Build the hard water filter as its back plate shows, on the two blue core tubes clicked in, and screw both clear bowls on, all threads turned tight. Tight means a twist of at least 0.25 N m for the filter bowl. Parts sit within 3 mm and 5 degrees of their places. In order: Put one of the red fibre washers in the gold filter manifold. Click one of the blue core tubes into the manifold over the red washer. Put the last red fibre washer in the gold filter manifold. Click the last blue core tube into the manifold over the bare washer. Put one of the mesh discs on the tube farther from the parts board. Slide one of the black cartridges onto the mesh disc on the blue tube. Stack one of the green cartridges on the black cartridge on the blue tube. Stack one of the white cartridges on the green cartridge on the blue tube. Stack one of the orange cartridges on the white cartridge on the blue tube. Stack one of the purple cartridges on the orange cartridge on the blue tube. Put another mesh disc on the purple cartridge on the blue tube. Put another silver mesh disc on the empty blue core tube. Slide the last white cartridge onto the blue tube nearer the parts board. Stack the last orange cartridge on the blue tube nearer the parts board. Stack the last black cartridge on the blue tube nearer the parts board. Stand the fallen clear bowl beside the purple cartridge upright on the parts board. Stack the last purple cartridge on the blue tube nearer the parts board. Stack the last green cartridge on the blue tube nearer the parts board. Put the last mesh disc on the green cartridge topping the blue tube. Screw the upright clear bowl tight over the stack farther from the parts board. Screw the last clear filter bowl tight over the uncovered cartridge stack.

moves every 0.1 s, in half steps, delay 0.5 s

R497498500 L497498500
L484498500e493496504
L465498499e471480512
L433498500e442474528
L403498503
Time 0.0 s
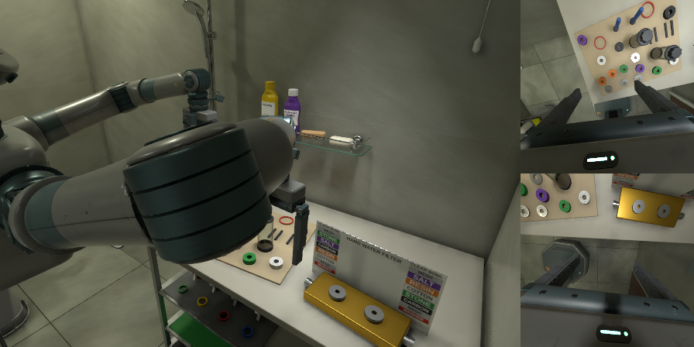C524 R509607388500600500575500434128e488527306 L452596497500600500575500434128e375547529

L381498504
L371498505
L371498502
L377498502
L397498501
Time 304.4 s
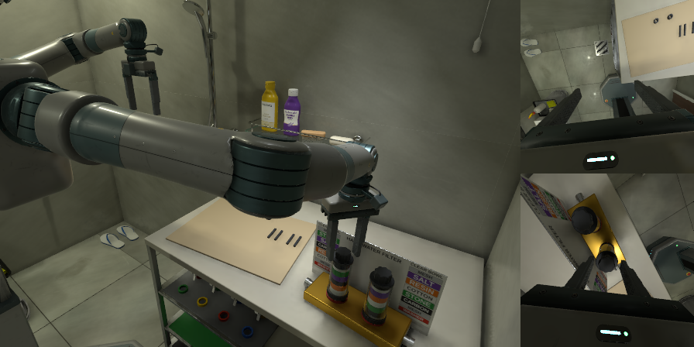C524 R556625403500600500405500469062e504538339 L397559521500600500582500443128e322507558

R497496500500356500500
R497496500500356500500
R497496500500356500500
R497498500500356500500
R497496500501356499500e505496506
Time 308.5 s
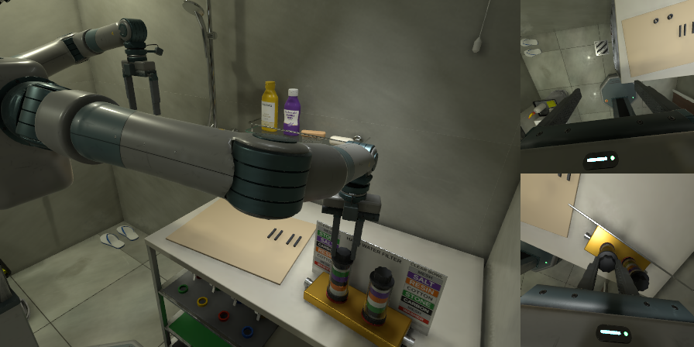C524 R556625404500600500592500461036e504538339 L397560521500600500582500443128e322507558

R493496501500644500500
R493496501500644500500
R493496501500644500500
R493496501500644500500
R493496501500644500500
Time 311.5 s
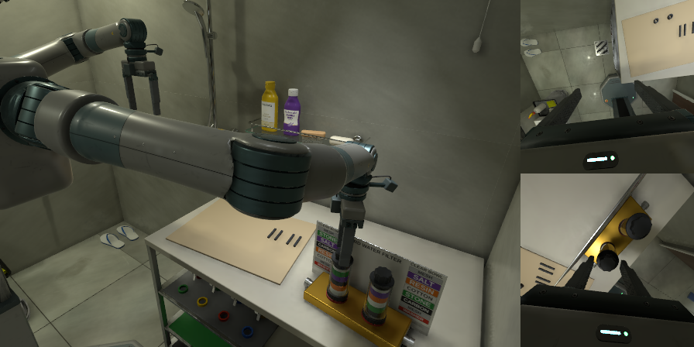C524 R556626404500600500503500400062e503539339 L397559521500600500582500443128e322507558

R497498500500362500500
R496498498500362500500
R497496500500362500500
R497496500501362499500
R497496500501362499500
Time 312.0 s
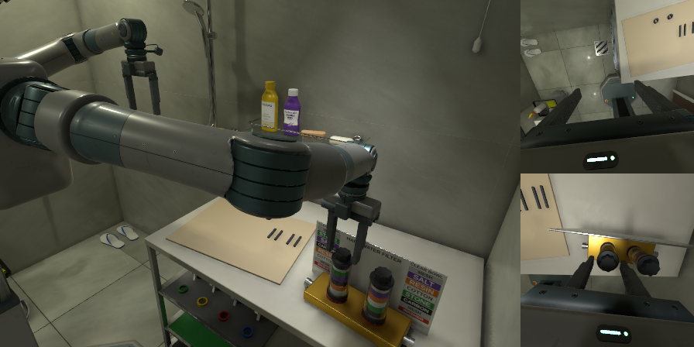C524 R556625404500600500579500439062e504538339 L397559521500600500582500443128e322507558

R497498500500362497500
R496498498499362499500
R497498500499362499500
R497496500500362500500
R497496500500362500500e505496506
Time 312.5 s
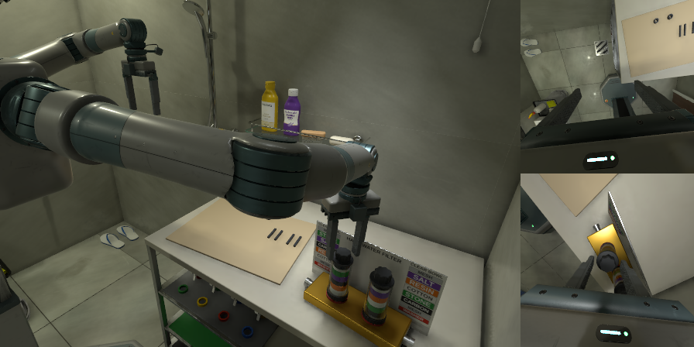C524 R556625404500600500595500532062e504538339 L397559521500600500582500443128e322507558

R497498500500362500500
R497496500500370500500
R497498500500386500500
R497496500500416500500
R497496500500452500500
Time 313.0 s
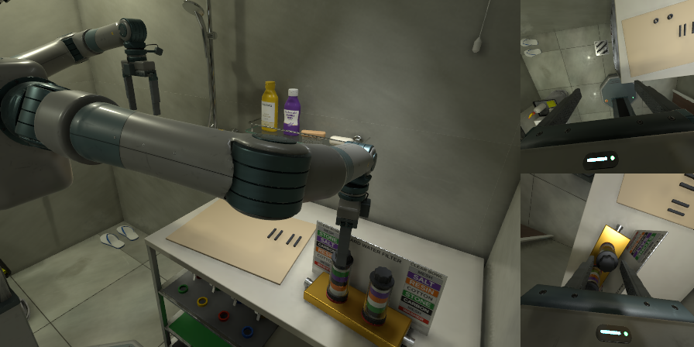C524 R556626404500600500516500599062e504539339 L397559521500600500582500443128e322507558

hold
hold
hold
hold
R497498500500500500460
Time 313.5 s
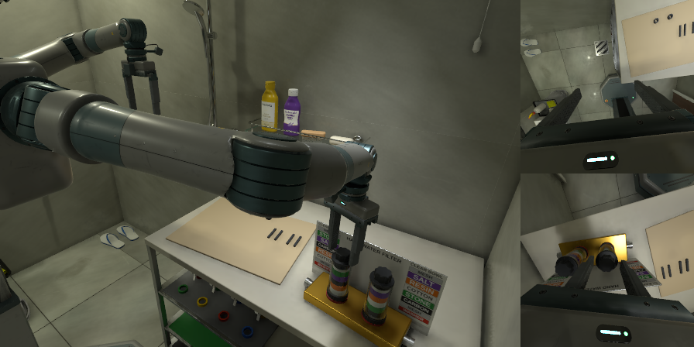C524 R556626404500600500440500580062e504538339 L397559521500600500582500443128e322507558

R497498500500500500460
R497498500500500500460
R496498501500500500463
R494498500501506499500
R496498501501534499500
R496498501500568500500
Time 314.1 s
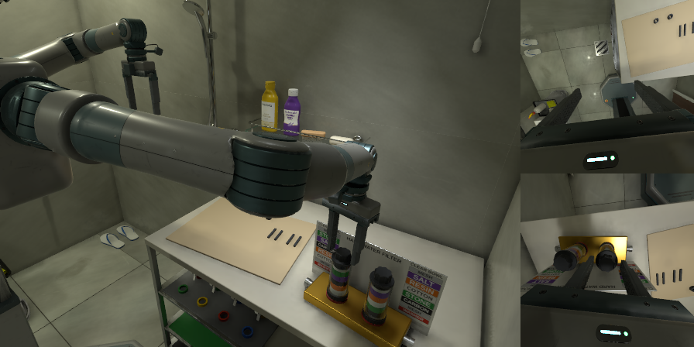C524 R556625404500600500436500577062e504538339 L397559521500600500582500443128e322507558

R496498501501604499500
R496498501501626499500
R496498501501638499500
R496498501501642499500
R496498501501644499500
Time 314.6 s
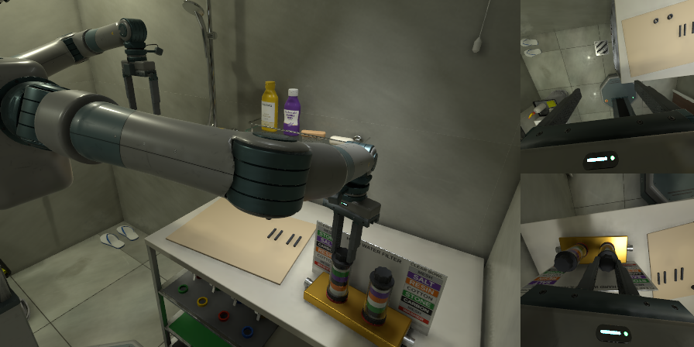C524 R556626404500600500444500583036e504538339 L397559521500600500582500443128e322507558

R496498501501646499500
R496498501501646499500
R496498501500646500500
R496498501500646500500
R496498501500646500500e504496504
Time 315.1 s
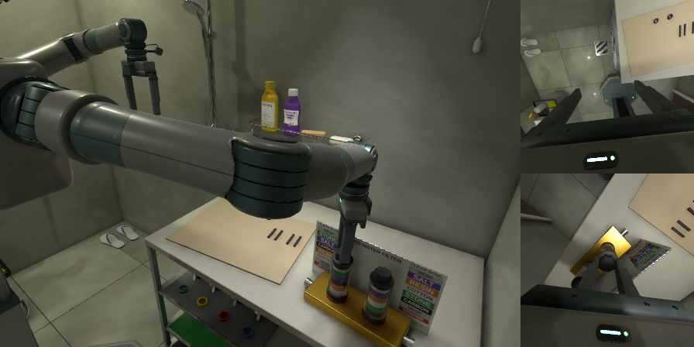C524 R556626404500600500519500598036e504538339 L397559521500600500582500443128e322507558

R496498501500646500500
R494498500500646500500
R494498500500646500500
R494498500500646500500
R494498500500646500500
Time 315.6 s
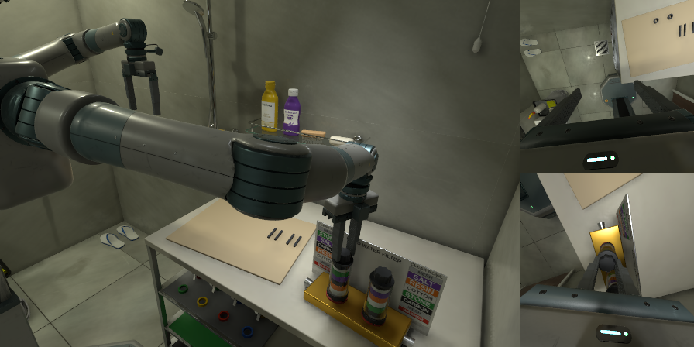C524 R556626404500600500597500525036e504539339 L397559521500600500582500443128e322507558

R494498500500646500500
R494498500500646500500
R496498501500646500500
R496498501500646500500
R496498501500646500500
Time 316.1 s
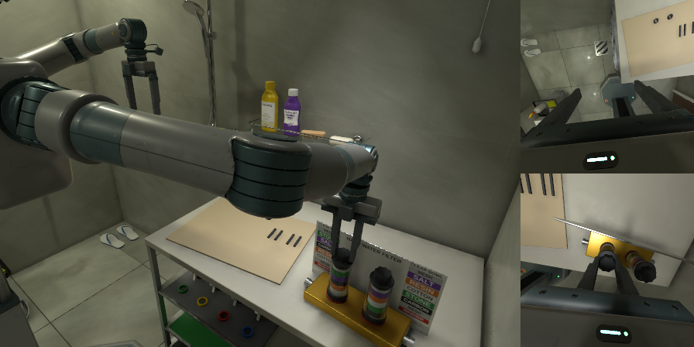C524 R556626404500600500578500438036e504538339 L397559521500600500582500443128e322507558

R494496500500644500500
R494496500500644500500
R494496500500646500500
R494496500500644500500
R496496501500634500500e505496506
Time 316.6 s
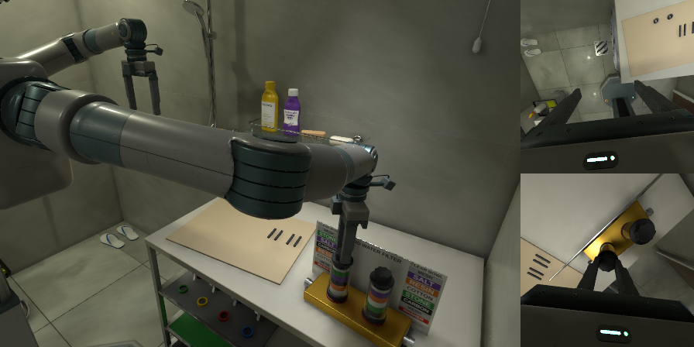C524 R556626404500600500477500403036e504538339 L397559521500600500582500443128e322507558

R496496501500618500500
R496496501500586500500
R496496501500554500526
R496496501500528500500
hold
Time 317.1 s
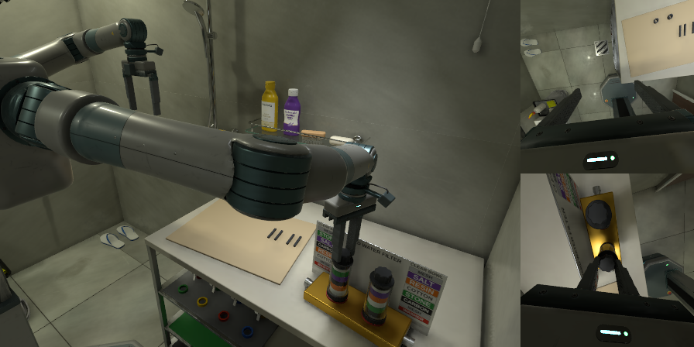C524 R556626404500600500405500468036e504539339 L397559521500600500582500443128e322507558

hold
R497498497500496500500
R496498498500474500500
R496498498500446500500
R497496500500412500500
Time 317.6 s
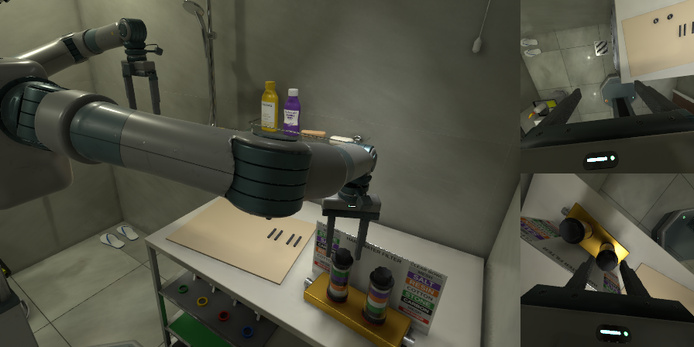C524 R556626404500600500401500516062e504538339 L397559521500600500582500443128e322507558

R497496500500386500500
R497496500500372500500
R497498500500366500500
R497498500500362500500
R497498500500362500500
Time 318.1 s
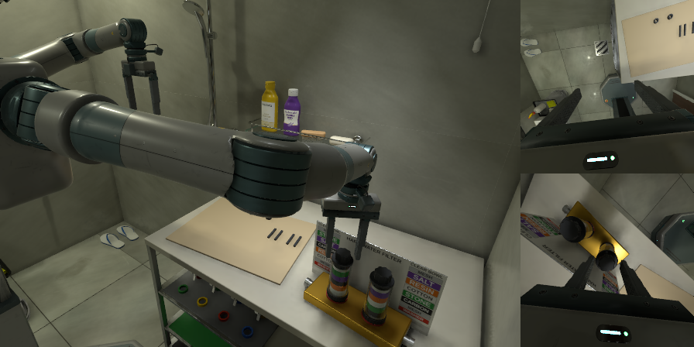C524 R556626404500600500400500506062e504538339 L397559521500600500582500443128e322507558

R497496500500362500500
R497496500500362500500
R497496500500362500500
R496498498500362500500
R496498498500362500500
